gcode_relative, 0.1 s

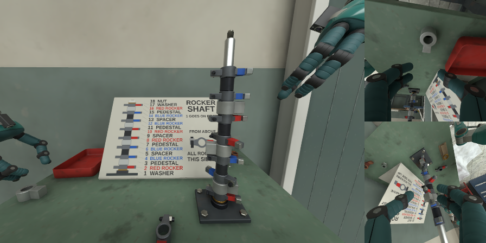R 424 -205 279, 12 56 -82, -89 42 16, 43, tips 0 -30 145, 12 29 146, -12 30 146. L 474 388 92, 4 -54 -84, 99 10 -2, 46, tips 0 32 145, 12 -30 146, -12 -31 147. Base. Head 0 11. Camera 188 0 262, 98 0 -19, 0 -100 0

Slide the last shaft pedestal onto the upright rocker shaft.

T1 G91 G1 X0.0 Y0.0 Z0.0 A0.0 B0.0 C0.0 S43.0
T2 G91 G1 X1.3 Y11.4 Z-7.9 A0.1 B-0.1 C-0.6 S45.7
